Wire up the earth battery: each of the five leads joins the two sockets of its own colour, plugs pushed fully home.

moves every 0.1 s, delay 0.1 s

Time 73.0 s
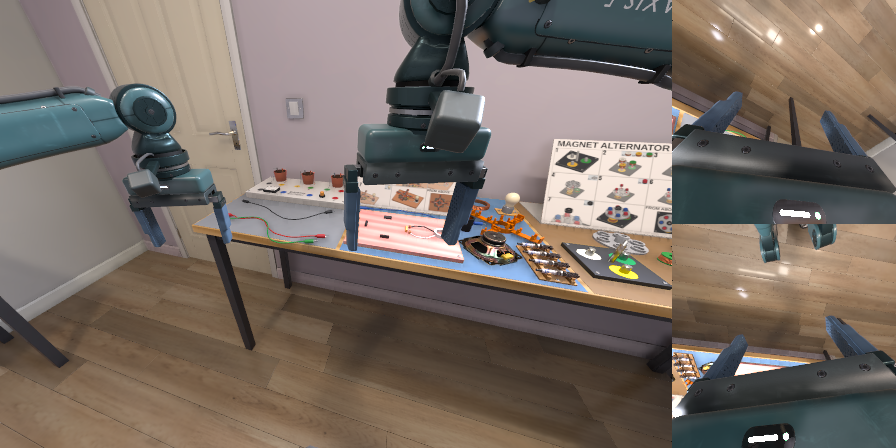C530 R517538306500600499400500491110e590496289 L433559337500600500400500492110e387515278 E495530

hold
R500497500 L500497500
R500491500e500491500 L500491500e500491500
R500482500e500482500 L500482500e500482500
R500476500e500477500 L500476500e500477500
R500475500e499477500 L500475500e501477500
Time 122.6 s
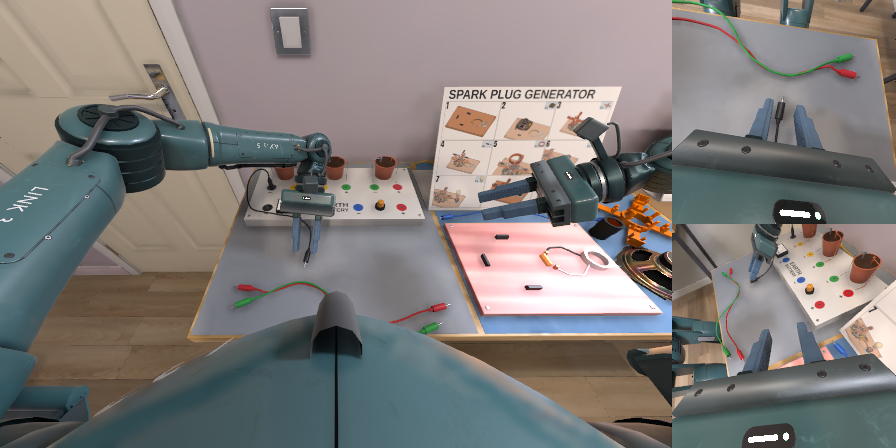C548 R565571325420556522526500597036e632537242 L481602321488573433401500517025e431535314 E500549

L501504500500501500500
L501506499
L501505500500501500500
L500505500
L500505500
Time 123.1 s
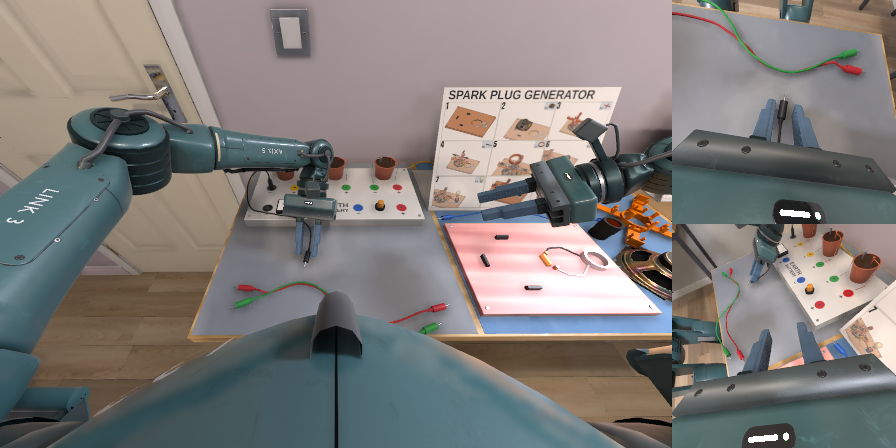C548 R565572325420556522526500597036e632537242 L481605321487573433402500518024e433536314 E500549

L500505500
L500505500
L500506500
L500506500
L500500500
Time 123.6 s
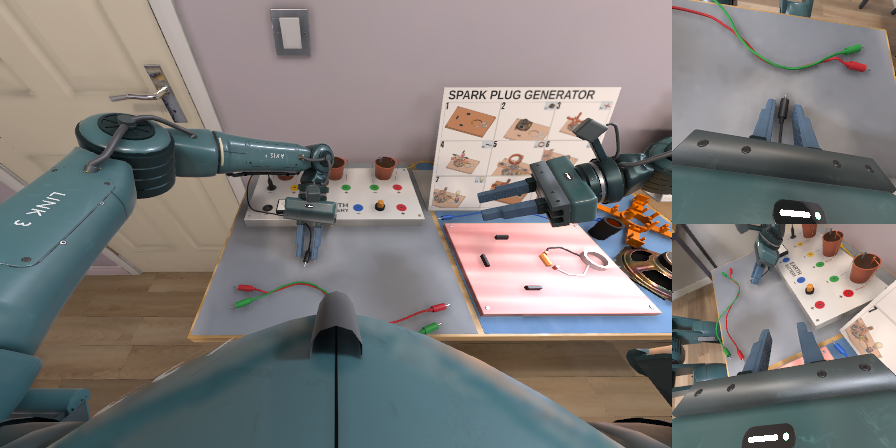C548 R565572325420556522526500597036e632537242 L481608321487573433402500519024e434538314 E500549

hold
hold
hold
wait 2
L500500500500500500476
hold
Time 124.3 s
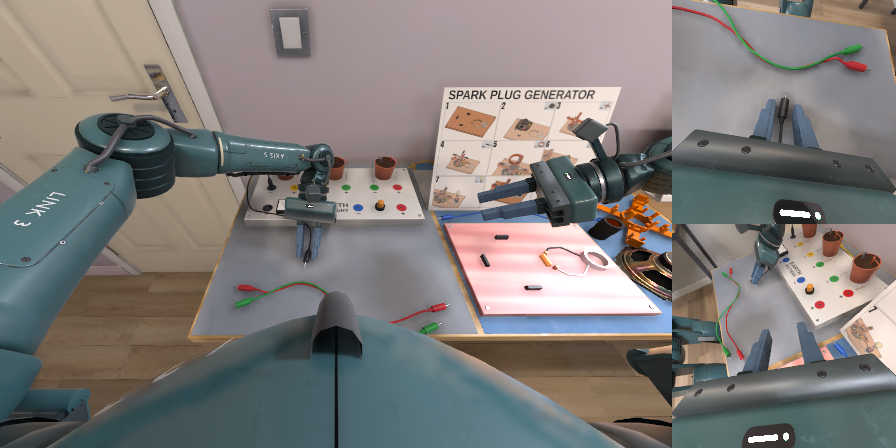C548 R565572325420556522526500597036e632537242 L481607321487573433402500519024e433538314 E500549

hold
hold
hold
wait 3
L500499500
L500497501
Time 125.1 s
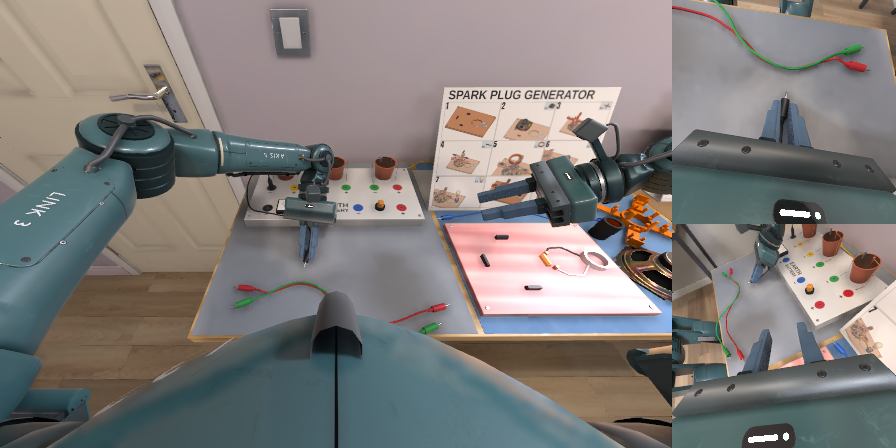C548 R565572325420556522526500597036e632537242 L481607321487573433402500519011e433538314 E500549

L499494502502500499500
L497488503506500498500
L495481506511501498500
L491474512517501496500
L488472517522501495500
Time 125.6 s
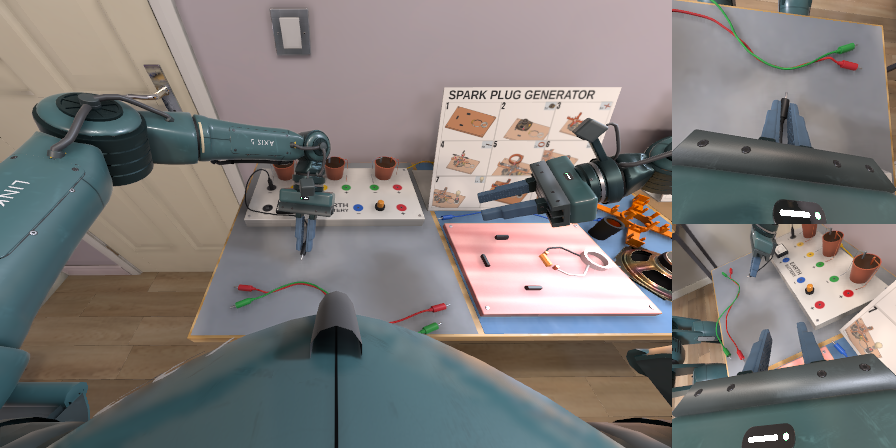C548 R565572325420556522526500597036e632537242 L480601323489581443402500520011e429532314 E500549

L484473521526501494500
L481475524528501494500e463467481
L479479527529501493500e462473478
L478484528529501493500e462481476
L477489528529501494500
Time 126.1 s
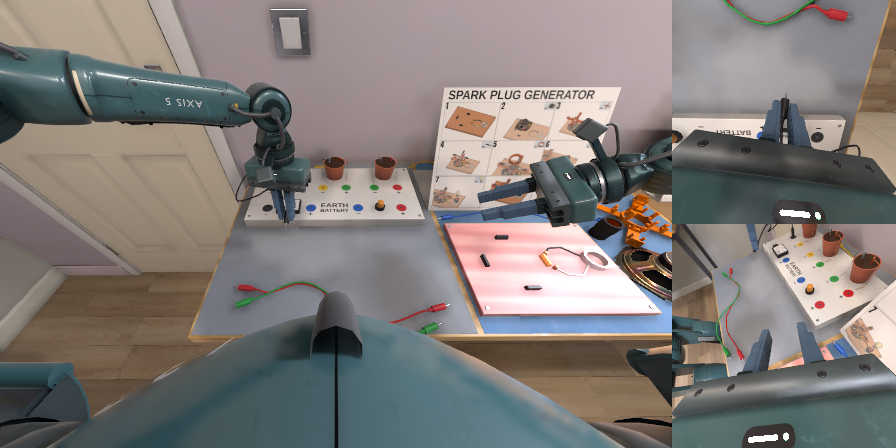C548 R565572325420555522526500597036e632537242 L470588336500599490403502522011e409515305 E500549

L477493528530501494500
L477499527529501494500
L478503526528501494500
L480509524528501494500
L483513519525501495500
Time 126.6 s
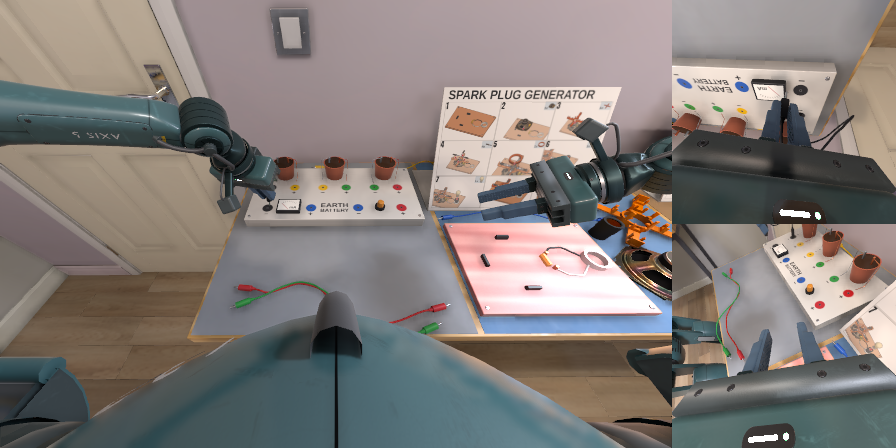C548 R565571325420556522526500597036e632537242 L458587351512590543403501525011e390514292 E500549

L487514513519501496500
L492512509513501497500
L496507505507500499500
L499503502503500500500
hold
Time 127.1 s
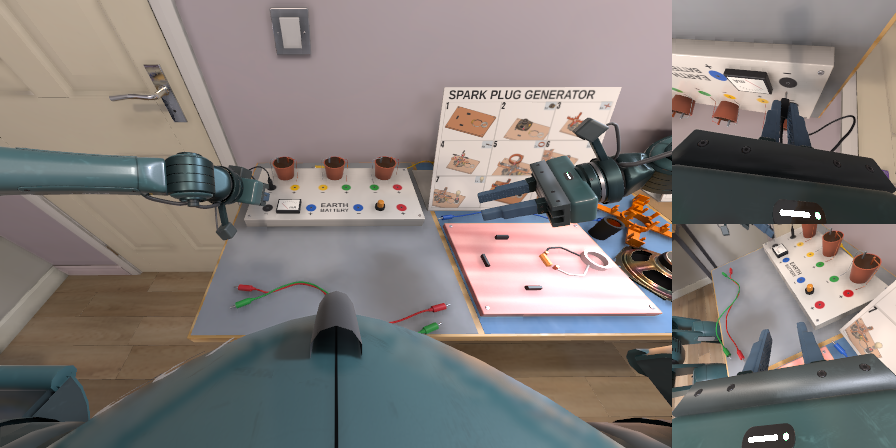C548 R565571325420556522526500597036e632537242 L453593356518574564404501526011e382524287 E500549

hold
L499500500
hold
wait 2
L500501500
L500503500499500500500
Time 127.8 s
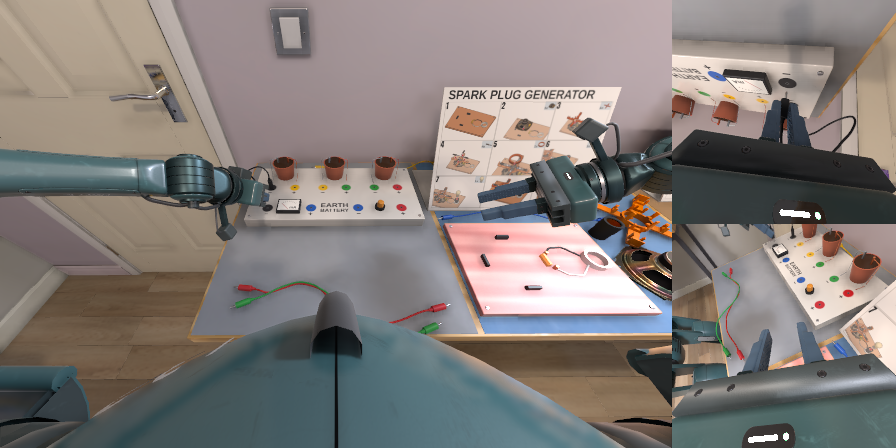C548 R565571325420556522526500597036e632537242 L453593356518574565404500527011e381524287 E500549

L501505501498500500500
L501506501498500501500
L500506500
L499505500
L499505500
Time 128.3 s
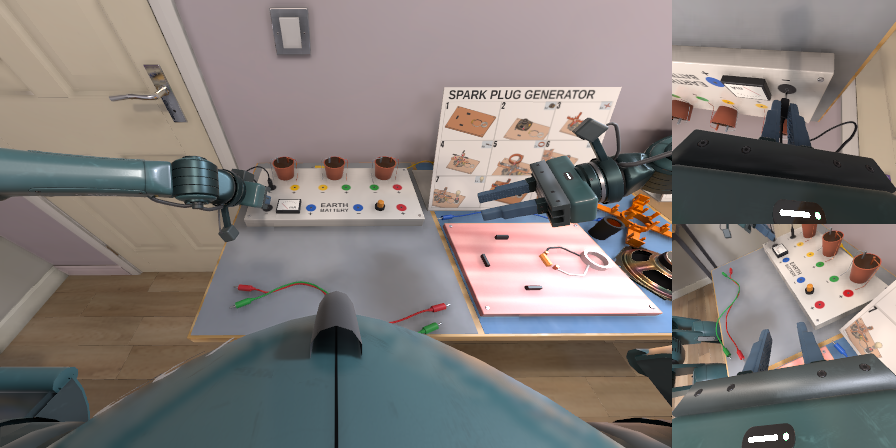C548 R565572325420556522526500597036e632537242 L453595356517576563404500527011e382525288 E500549

L500506500
L500506500
L499507500
L499508500499500500500
L499509499498499500500e503499503
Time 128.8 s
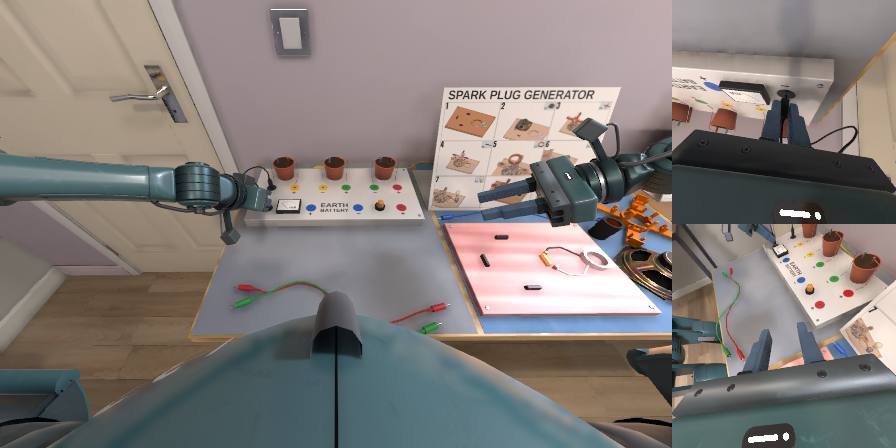C548 R565571325420556522526500597036e632537242 L453598356518575563404500527011e382526288 E500549

L498509499497499501500
L498511498497500501500
L497513498497500501500
L497515498496500501500
L497516497495499501500
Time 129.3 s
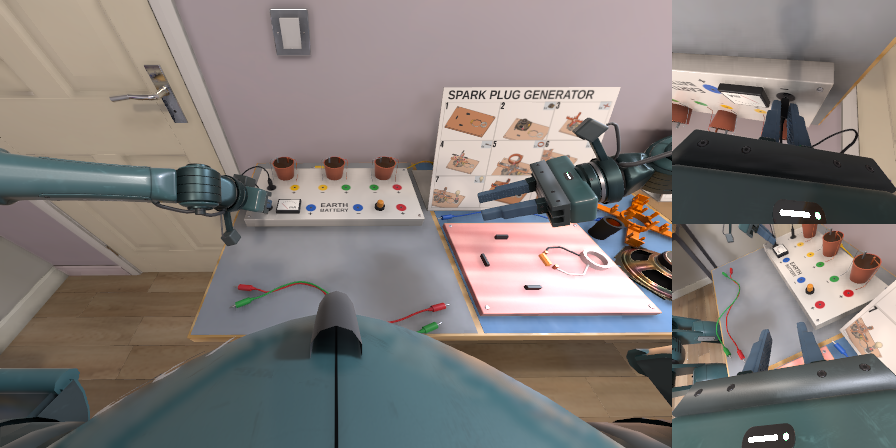C548 R565571325420555522526500597036e632537242 L453598357518576563404500527011e383526289 E500549

L496517497
L496517496495499502500
L495519496
L495521495494499502500
L499501501500500500500
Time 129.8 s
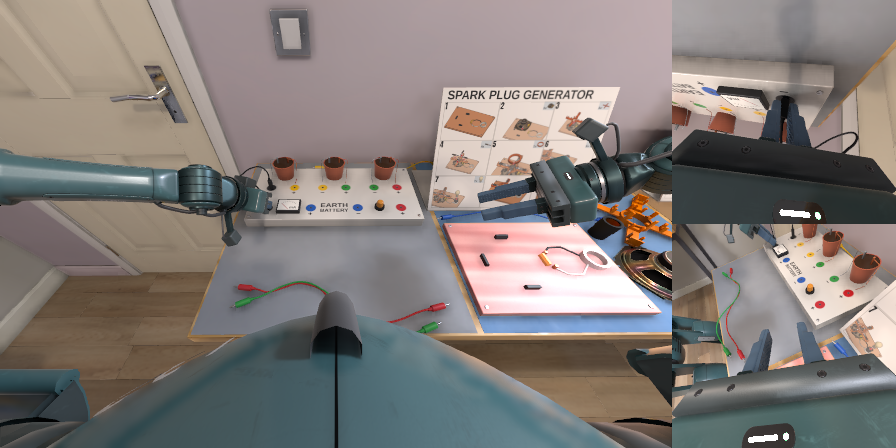C548 R565571325420555522526500597036e632537242 L453599357518576562404500527011e383526290 E500549

hold
hold
hold
hold
hold
L499500501
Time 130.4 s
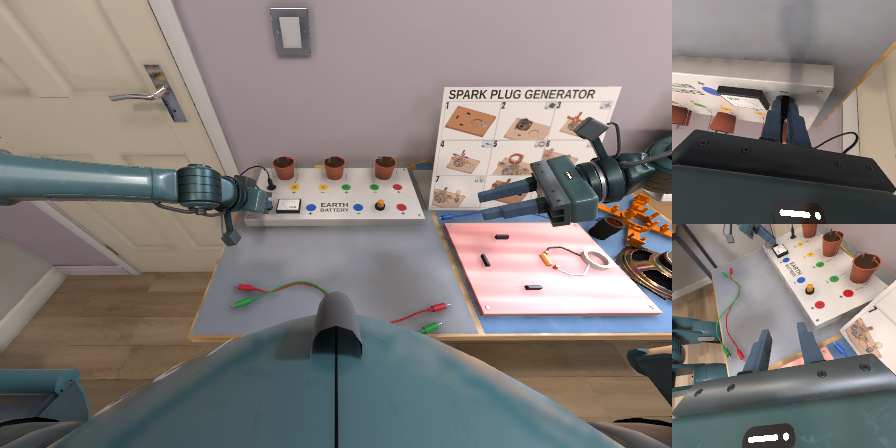C548 R565571325420556522526500597036e632537242 L453599356518576562404501527011e383526289 E500549

L499498502
hold
hold
L500500500500500500500
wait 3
L500500500500500500525
hold
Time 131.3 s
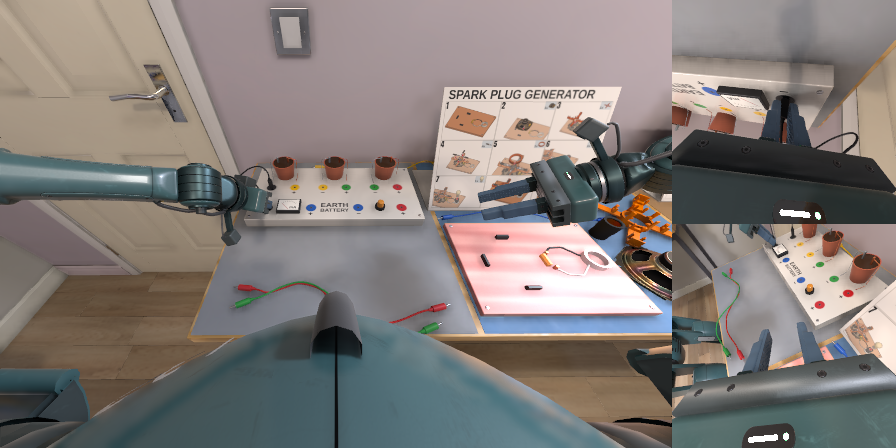C548 R565571325420556522526500597036e632537242 L453599356518577562404501527011e383526289 E500549

hold
hold
hold
hold
hold
L500497499
